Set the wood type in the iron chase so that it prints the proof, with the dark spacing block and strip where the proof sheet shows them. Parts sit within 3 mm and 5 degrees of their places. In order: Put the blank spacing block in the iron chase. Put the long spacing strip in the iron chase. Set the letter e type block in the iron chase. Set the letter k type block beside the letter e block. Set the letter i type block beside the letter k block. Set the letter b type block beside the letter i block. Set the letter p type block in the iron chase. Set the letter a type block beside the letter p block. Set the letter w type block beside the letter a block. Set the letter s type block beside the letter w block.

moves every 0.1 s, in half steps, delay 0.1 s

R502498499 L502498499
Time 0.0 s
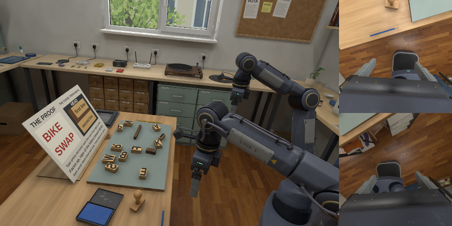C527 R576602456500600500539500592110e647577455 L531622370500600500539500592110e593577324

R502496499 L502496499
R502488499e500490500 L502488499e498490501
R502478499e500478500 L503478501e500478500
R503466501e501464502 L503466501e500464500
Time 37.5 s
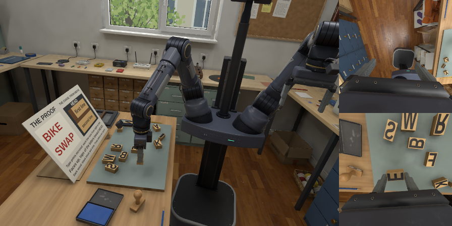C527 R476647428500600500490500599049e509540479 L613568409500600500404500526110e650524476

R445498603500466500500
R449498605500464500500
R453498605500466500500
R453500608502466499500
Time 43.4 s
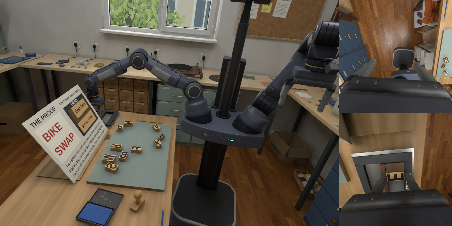C527 R392662531500600500400500504054e461566527 L613568409500600500404500526110e650524476

R505460501500498500500
R523442500500490500500
R548440499500480500510
R578456498500468500500
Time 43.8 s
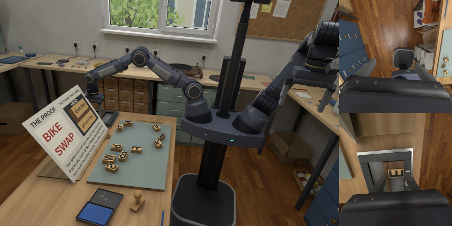C527 R394655531500600500400500501054e464561527 L613568409500600500404500526110e650524476

R602480495500458500500
R611496487500452500500
R612500481500448500500
R609500472499448498500
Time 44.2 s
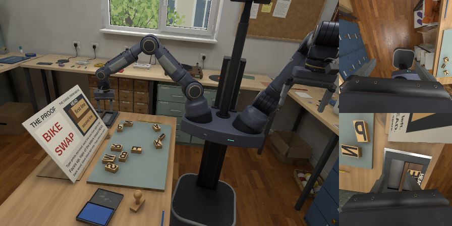C527 R412650529499600500404499473065e476544529 L613568409500600500404500526110e650524476

R604498463499448498500
R600498454502448499500
R597498448502448499500
R593498442499446498500
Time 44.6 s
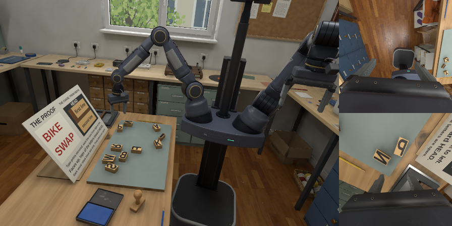C527 R434650521500600500421500439064e487534530 L613568409500600500404500526110e650524476

R591498438499446498500
R588498433500448500500
R585498432500450500500
R586498430499448498500
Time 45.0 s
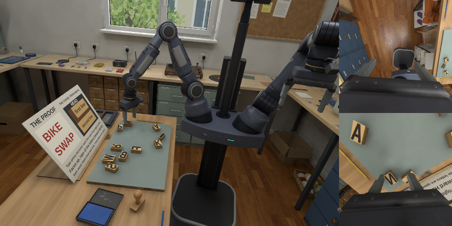C527 R453650507500600500450500413064e495529530 L613568409500600500404500526110e650524476

R585498428499446498500
R585500428500448500500
R583500429500448500500
R585500432499448498500
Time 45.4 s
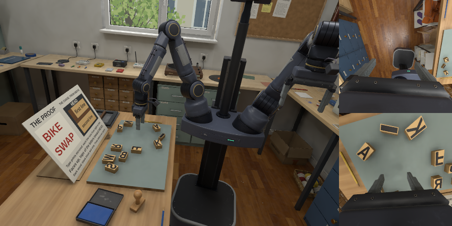C527 R470650492500600500486500401064e498528529 L613568409500600500404500526110e650524476

R588500433499448498500
R584502438499452498500
R572506450500458500500
R549516466500470500500
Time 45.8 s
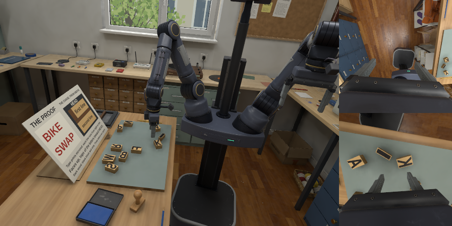C527 R487650477500600500523500403064e496529523 L613568409500600500404500526110e650524476

R529526482499482498500
R510520494
hold
hold
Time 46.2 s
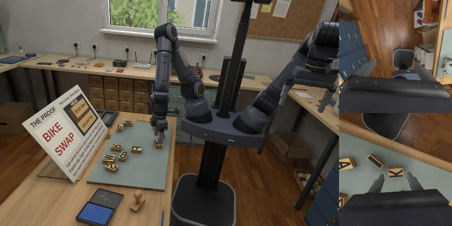C527 R494655472501600501537500407064e493531516 L613568409500600500404500526110e650524476

hold
hold
hold
R499500503
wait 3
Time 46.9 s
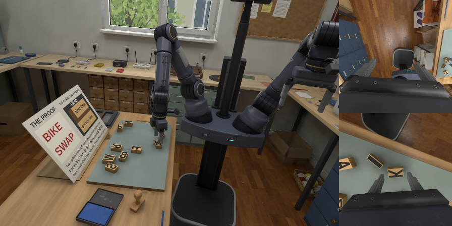C527 R494655472501600500537500407064e493531517 L613568409500600500404500526110e650524476

R500510500
R498522501499500503500
R498526501
R501520502
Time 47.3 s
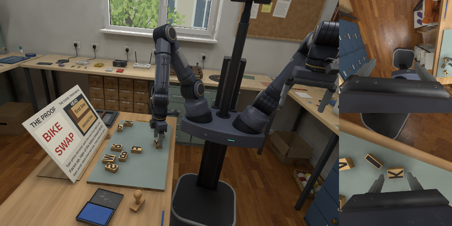C527 R494658472500600500537500407064e492532514 L613568409500600500404500526110e650524476

R501512502
R501506502
R501502502
hold
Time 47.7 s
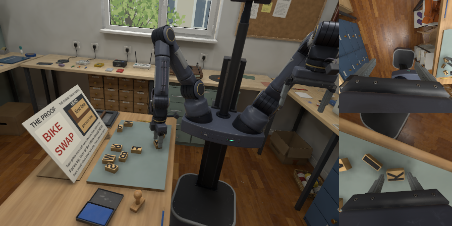C527 R494660472499600500537500407064e491534512 L613568409500600500404500526110e650524476

hold
R501498502500500500482
hold
hold
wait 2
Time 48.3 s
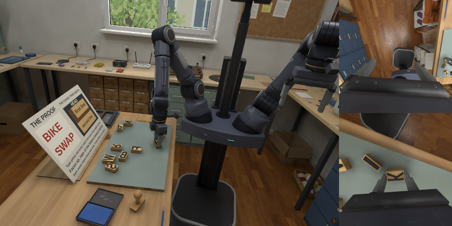C527 R494660472499600500537500407050e491534512 L613568409500600500404500526110e650524476

hold
R501482502
R498460504
R485440514500508500500
R471434529500520500500
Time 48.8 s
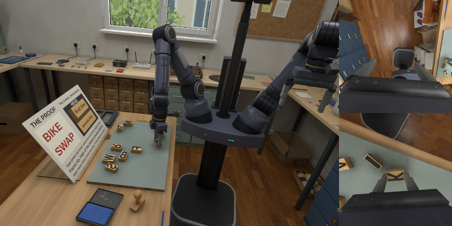C527 R494658472499600500537500407049e493532515 L613568408500600500404500526110e650524476

R446452549500534500500
R427480565500546500500
R416496574500552500500
R412498574500554500500
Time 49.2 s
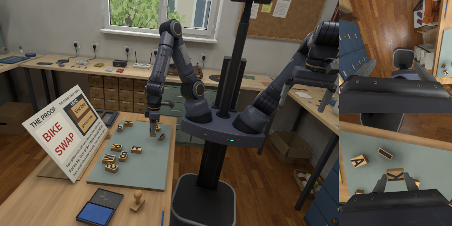C527 R483647481499600500516500401049e499527527 L613568409500600500404500526110e650524476

R412498574500554500500
R411500572500552500500
R410500568500552500500
R409500566501552502500
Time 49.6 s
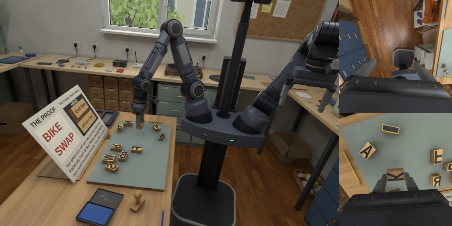C527 R465647496500600500477500403049e500527531 L613568409500600500404500526110e650524476

R408498565501552502500
R408498565501552502500
R404498562500554500500
R405498559500552500500
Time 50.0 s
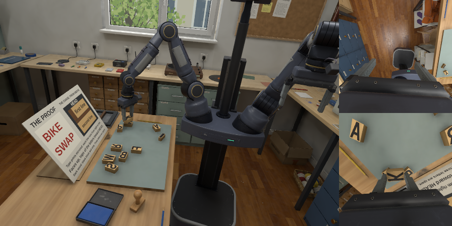C527 R448647508500600500446500416049e494530530 L613568409500600500404500526110e650524476

R402498559501554502500
R406500557501552502500
R405498555501552502500
R400498555500552500500
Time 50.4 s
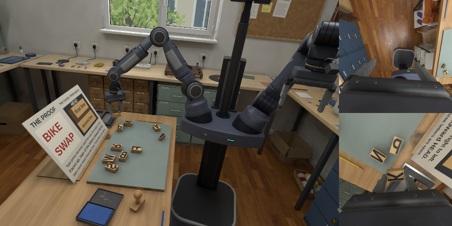C527 R425647522500600500415500447049e484537529 L613568409500600500404500526110e650524476

R402498550500552500500
R402500547501550502500
R407504544499548503500
R417512541499544503500
